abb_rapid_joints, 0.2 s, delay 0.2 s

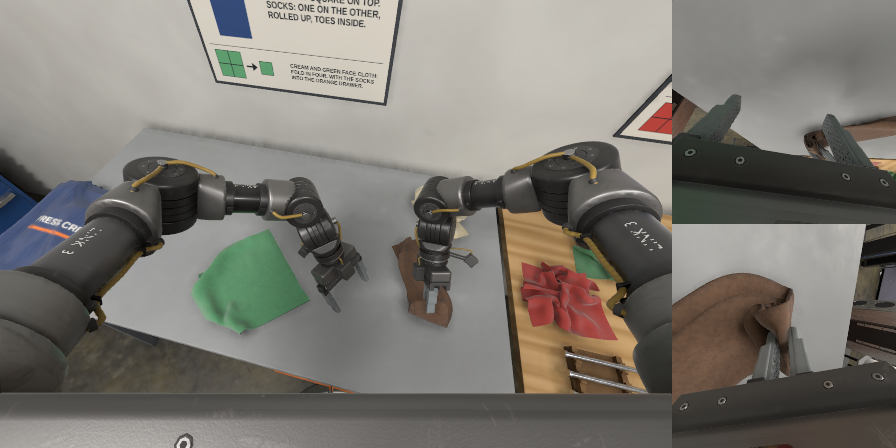R joints 75 19 -124 78 -70 26 56, 372 -234 860, -61 -1 -79, -79 -2 61, 12. L joints 70 7 -106 81 -52 8 31, 401 -36 878, -33 -38 -87, 74 -67 1, 100. Torso joints 876. Base. Head 0 54. Camera 123 0 1561, 58 0 -81, 0 -100 0
T_ROB_R: MoveAbsJ [75.0,19.3,-123.6,77.7,-69.5,26.0,55.6], vmax, fine, tool0;
T_ROB_R: g_MoveTo 11.9;
T_ROB_L: MoveAbsJ [69.7,6.8,-106.5,81.5,-52.3,8.4,31.0], vmax, fine, tool0;
T_ROB_L: g_MoveTo 99.5;
Set_torso [875.7];
Set_base [0.0,0.0,0.0];
Set_head [0.1,54.4];

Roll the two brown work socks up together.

T_ROB_R: MoveAbsJ [73.8,17.6,-124.9,72.7,-71.3,31.3,52.9], vmax, fine, tool0;
T_ROB_R: g_MoveTo 10.7;
